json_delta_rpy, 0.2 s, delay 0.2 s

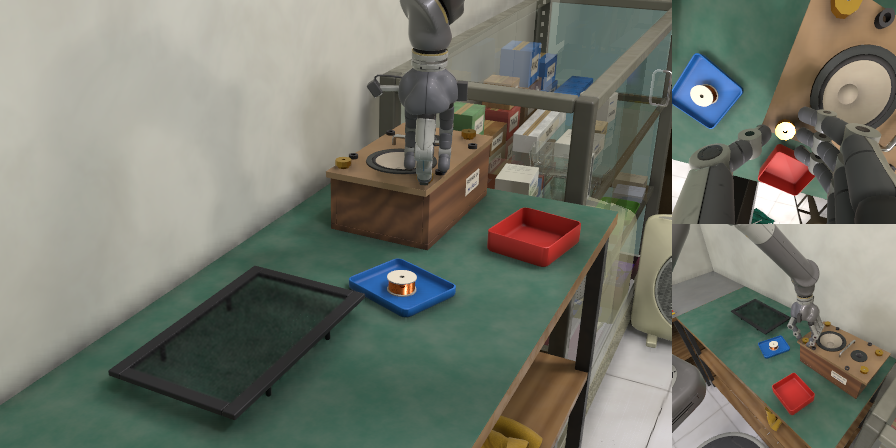R 573 -194 156, 0 -3 -100, 8 -100 3, 34, tips 0 -29 176, 30 27 178, 0 28 179, -30 27 178. Base. Camera 378 1218 683, 22 -88 -41, -97 -24 -1

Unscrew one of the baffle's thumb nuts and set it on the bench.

{"arm": {"position": {"x": 0.8, "y": -0.9, "z": 0.1}, "rotation": {"roll": 0.0, "pitch": 0.0, "yaw": -22.3}}}
